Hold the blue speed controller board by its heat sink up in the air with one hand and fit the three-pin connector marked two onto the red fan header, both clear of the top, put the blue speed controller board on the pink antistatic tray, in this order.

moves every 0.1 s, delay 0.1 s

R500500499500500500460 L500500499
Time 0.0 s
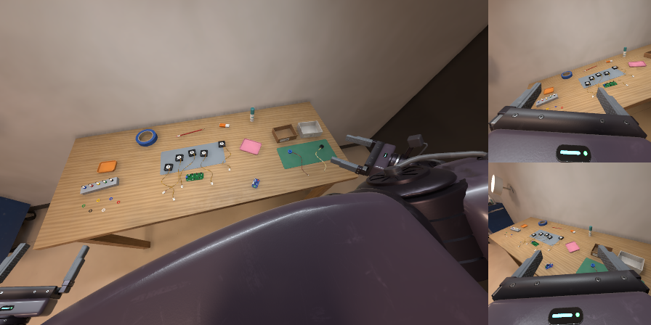C559 R581611331427529561565502576110e618517271 L385615257494520598595532499110e396530164

R498501499498501501460
R496504500494502501460
R492507500490503502500
R489510500486505503460
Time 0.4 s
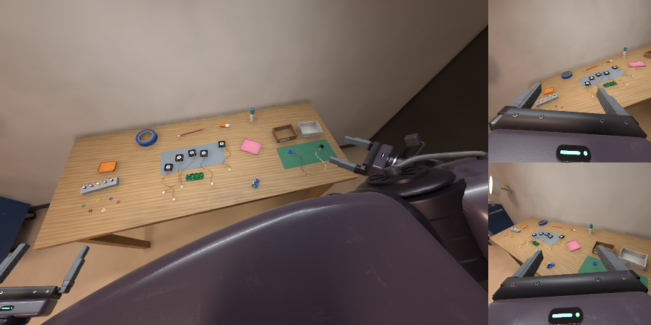C559 R579612331428532561566508575100e618517272 L385615257494520598595532499110e396530164

R486511500484506503460
R485512500483507503460
R485512500484507502462
R485512499484508502500
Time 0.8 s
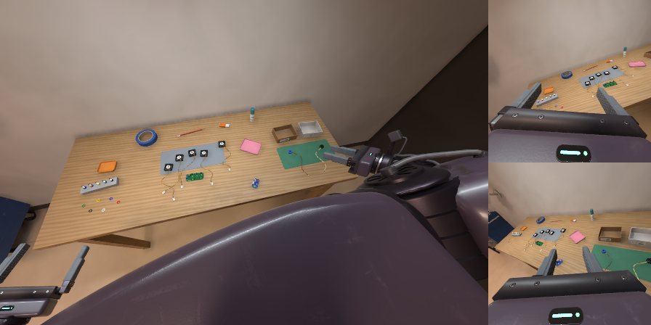C559 R573617331431543559572528563043e616514273 L385615257494520598595532499110e396530164

R485512499484508503500
R484512500484508503500
R484512500484509502500
R484512500485510502500
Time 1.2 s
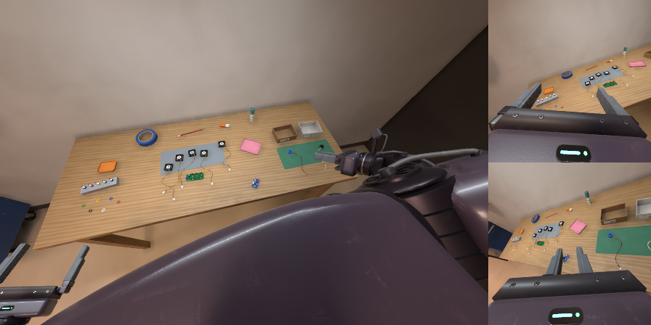C559 R566623331436555555577545545026e615512274 L385615257494520598595532499110e396530164

R484511500485510502500
R484511500485510501500
R484512500486511501500
R483513500486511502500
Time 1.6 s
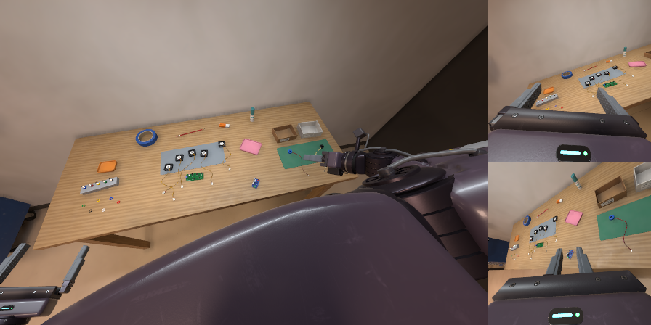C559 R559628332444565550581554521026e615512275 L385615257494520598595532499110e396530164

R483512500486511501500
R483512500486512501500
R483512500487513501500
R483512500487513501500
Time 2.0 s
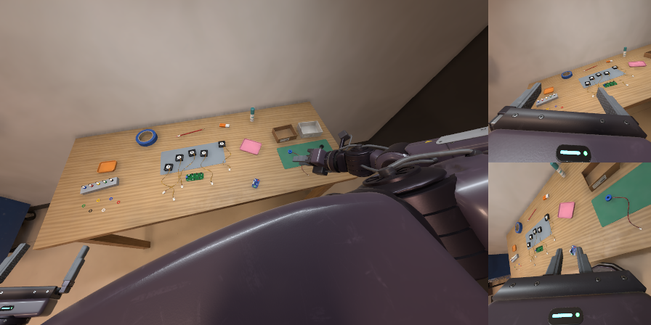C559 R551634332451574545582557494026e616516278 L385615257494520598595532499110e396530164

R483511500487512500500
R483511500488513500500
R483512500488514500500
R484512499488514499500
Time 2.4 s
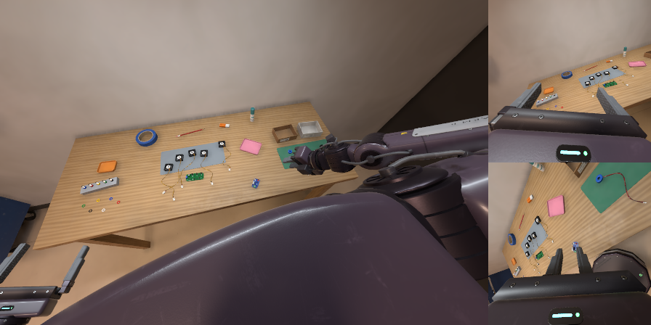C559 R542640332460583538577553464026e619528285 L385615257494520598595532499110e396530164

R484512500489514499500
R484512500489514499500
R485512500489515499500
R485512500490515498500
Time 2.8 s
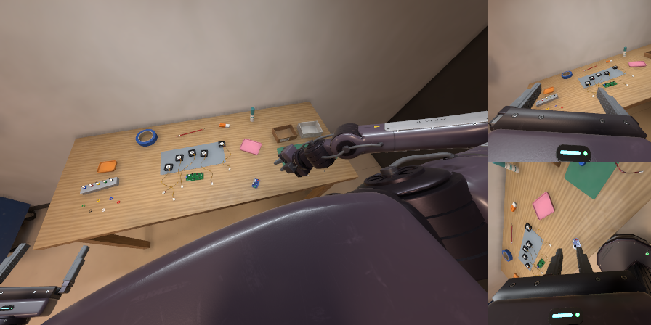C559 R536645332468589532569545443026e620540290 L385615257494520598595532499110e396530164

R485512500490515498500 L501499499
R485512499490515498500
R486512499491516497500
R486512500492516497500
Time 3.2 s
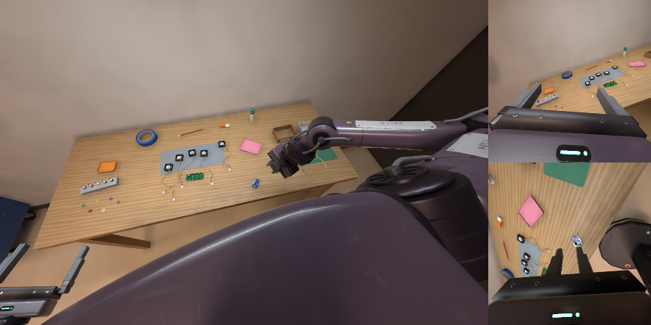C559 R529651333477594525554534423026e616559298 L385615257494520598595532499110e397530164

R487512500492516497500
R488512499492516496500
R488512499492516496500e470527520
R488512500493516496500e470519520
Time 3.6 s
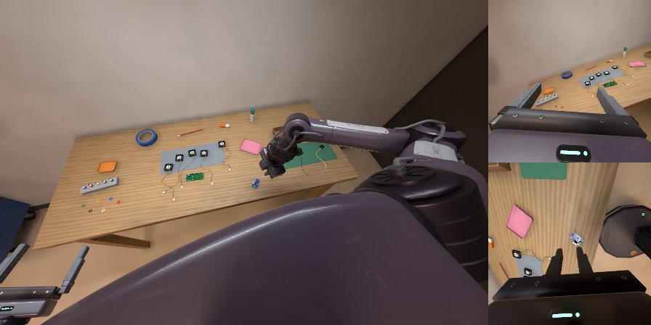C559 R522657333488598516532519407026e603578308 L385615257494520598595532499110e397530164

R489512500493516495500e470514520
R489512499494516495500e470511519
R490512499495517495500e471508518
R491512499494517495500e471503518
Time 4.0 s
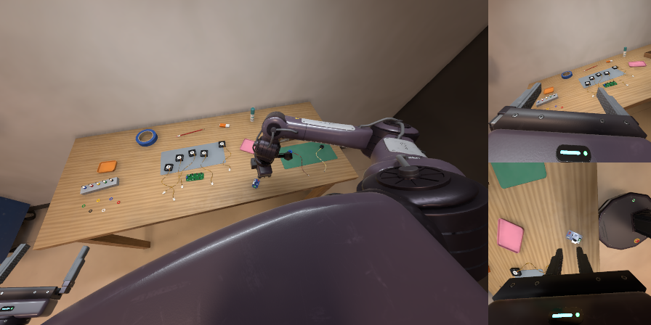C559 R518662333497600510512510401026e593582314 L386615257494520598595532499110e397530164

R492512499494516495500e471496519
R493512500495516494500e471493519
R493512500496517494500e471494517
R494513499497517494500e471496514
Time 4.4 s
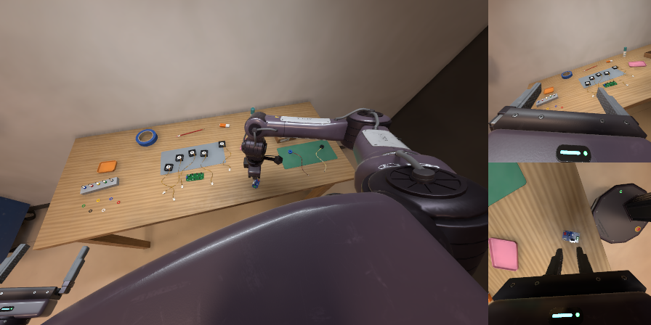C559 R514667333508600501487502401026e581582322 L386615256494520598595532499110e397530164

R495515499497515494500e472497511
R495517499497512495500e474499508
R496518500499508497500e479500505
R499517499500503498500e486499504
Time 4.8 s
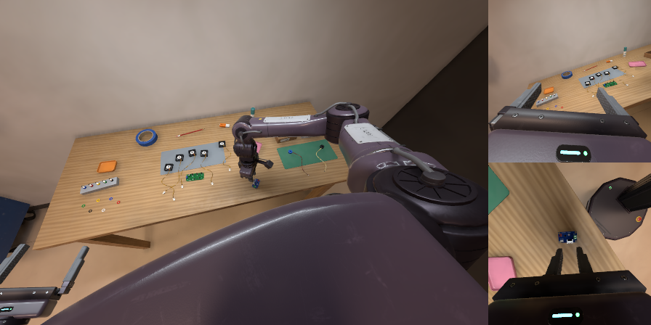C559 R511675333516599494467500406026e569580327 L386615256494520598595532499110e397530164

R501511499e492498503
R502505499
R501501500500500501500
hold
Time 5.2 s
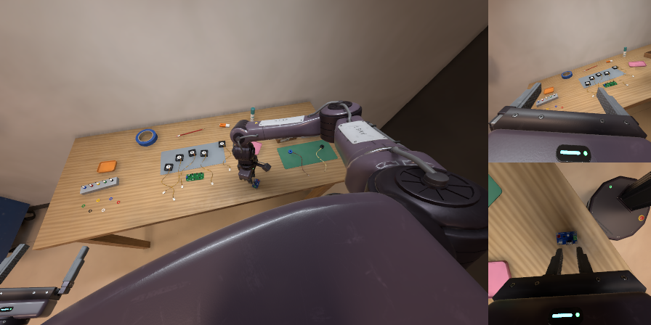C559 R511679332517598494465500406026e565580328 L386615256494520598595532499110e397530163

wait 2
R501499499
R502499499
R502499499
hold
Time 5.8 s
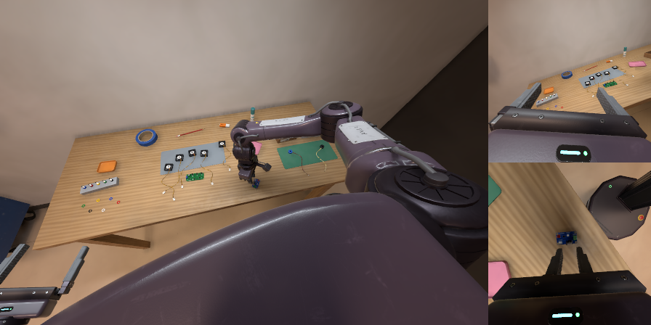C559 R511679333516598494465500406026e566580328 L386615256494520598595532499110e397530164

hold
hold
R502504499
R503509499e496499501
R504513499e495497502
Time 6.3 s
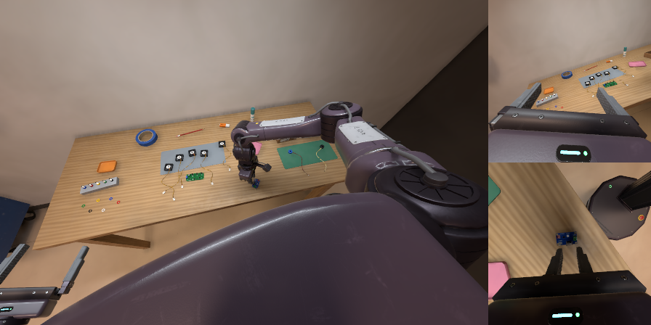C559 R512681332516598494465500406026e565580328 L386615256494520598595532499110e397530164

R504513499e495499501
R503511498
R503508499
R502504499
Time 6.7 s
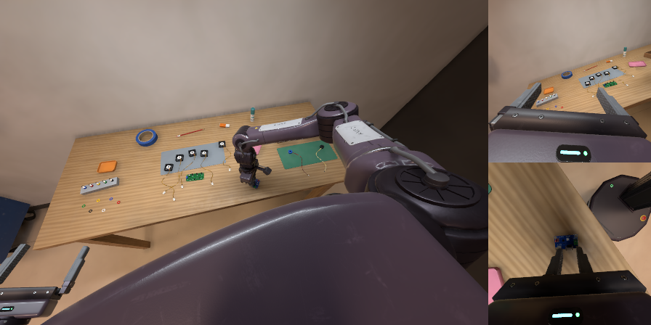C559 R512686332516598494465500406026e564580328 L386615256494520598595532499110e397530164

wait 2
R501499500500500500489
hold
R501500500
hold
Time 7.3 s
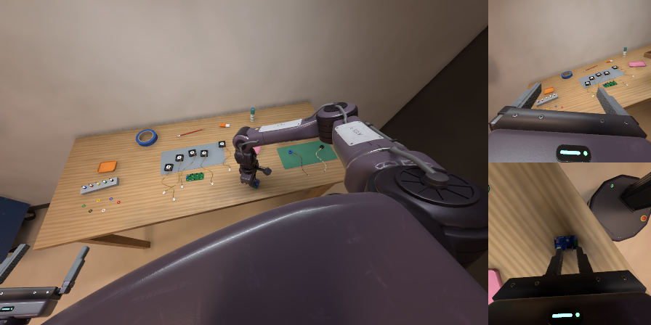C559 R513686332517598494465500406023e564581328 L386615256494520598595532499110e397530164

hold
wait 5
R501501500
R501504500
R501506499
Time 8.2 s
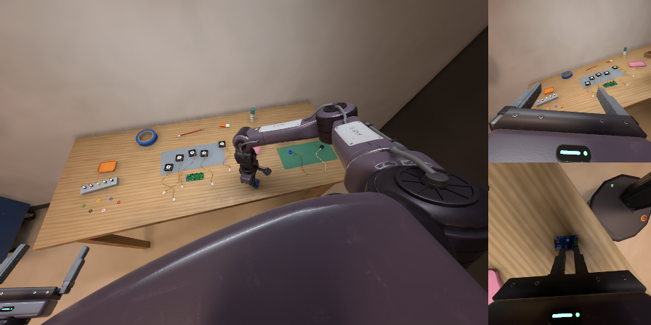C559 R512687332516598494465500406015e564581328 L386615256494520598595532499110e397530164

R501506499
R501505499
hold
hold
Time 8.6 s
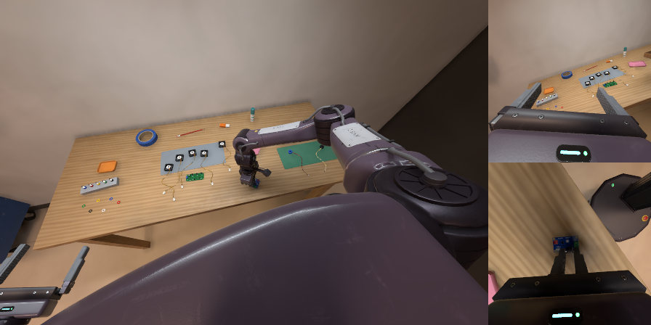C559 R513689332517598494465500406015e563582327 L386615256494520598595532499110e397530164

R501500499500500500485
hold
hold
hold
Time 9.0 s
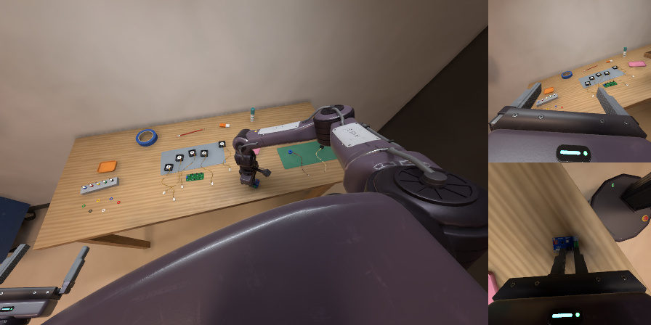C559 R513689332517598494465500406015e563582327 L386615256494520598595532499110e397530164

hold
hold
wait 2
R501492501500499501500 L509504506499500499460
R501484502499497502500 L517509514497500499460
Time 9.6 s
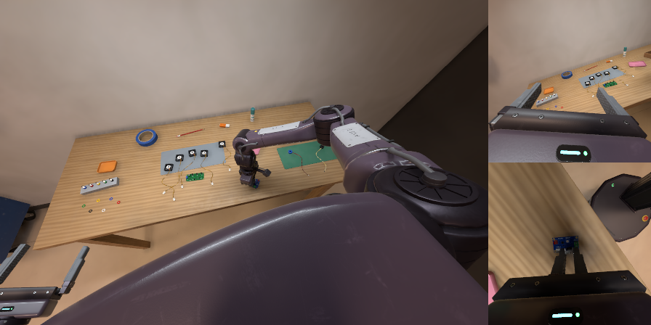C559 R513689332517598494466500406014e563582327 L386616257494520598595532499110e397530164

R500484503497493503500 L526514522495501498460
R500488503495488505500 L533517528494501497500
R498491503494486506500 L536518531493500497460
R499492503495487506500 L537518531493500498460
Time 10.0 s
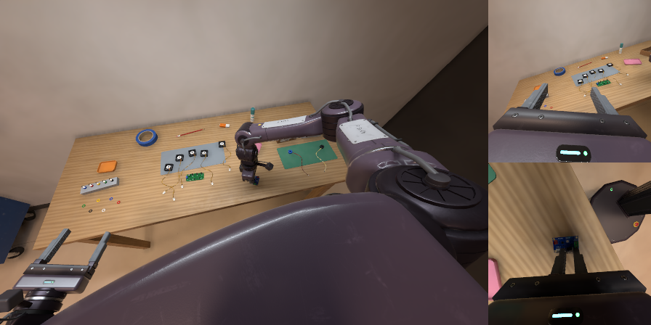C559 R512683333512599491479493403014e566579328 L398623268496527596596528496077e392535168

R499492503495487507500 L537518531493501498460
R498493504496486507500 L536517530494501497466
R498494505496486507500 L536517530494500497500
R498494504496487507500 L537517530494500498500
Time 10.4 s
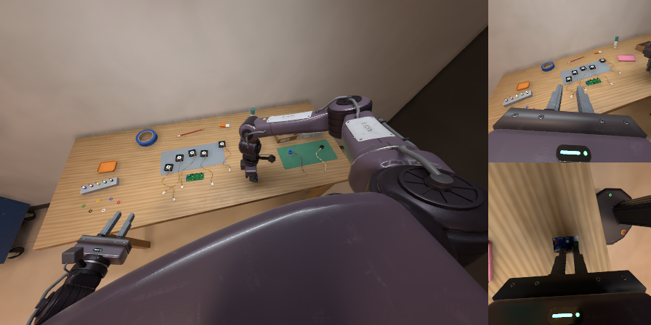C559 R510680335504599484503484401014e570576328 L415632283498538593597523493022e382551180

R498494505496487507500 L537516530494500498500
R498495505497487507500 L536516530494500498500
R497495505497487508500 L536517530494500498500e495535544
R497495505497486508500 L537517530494500497500e498532547
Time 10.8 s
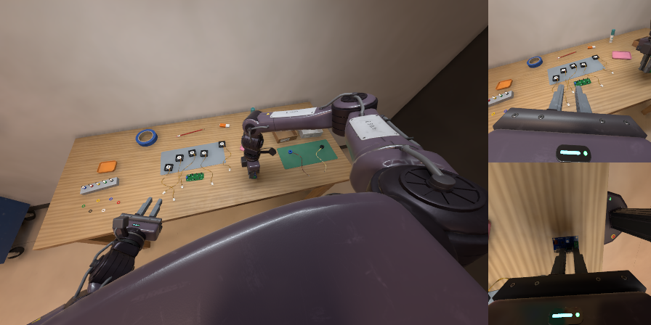C559 R509678337498598480522481404014e571574328 L428638295499545589598520491022e379564192

R497495506497487508500 L536516530494500497500
R497495505498487508500 L536517530494500498500
R497495505498487508500e498494502 L536517530493500498500
R498495505498487509500 L536517529493500498500
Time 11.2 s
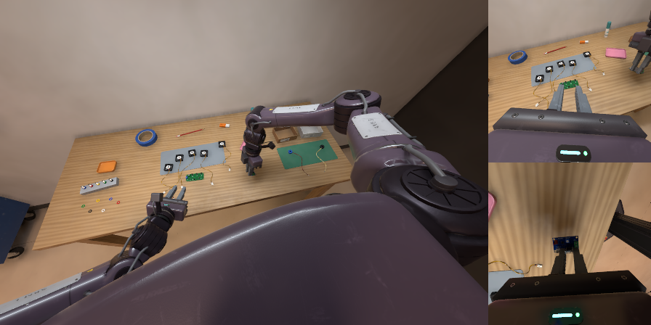C559 R507676339490596474544481412014e572572328 L444646309501553585598515489022e380578212

R497496506499487509500 L535518529494500498500
R497496506499487509500 L535519529494500497500
R496495505499487509500 L534519529493500497500
R496495505499487509500 L533519529492500497500
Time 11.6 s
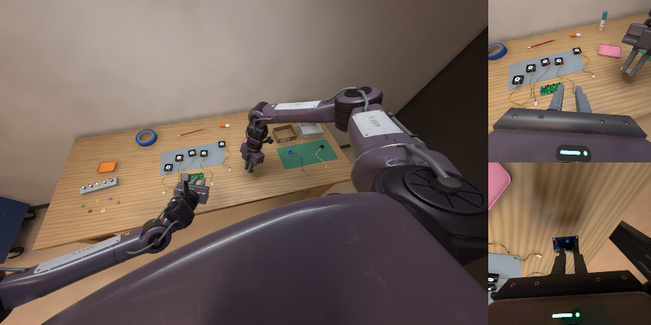C559 R506674342483594469563486423014e572571329 L459655323503561579599510489022e388589230

R497495504500488509500 L533521529492500497500
R497495505500488509500 L532523528492500497500
R497495505500488510500 L530524528491500497500
R496494504500488510500 L528526527491499497500
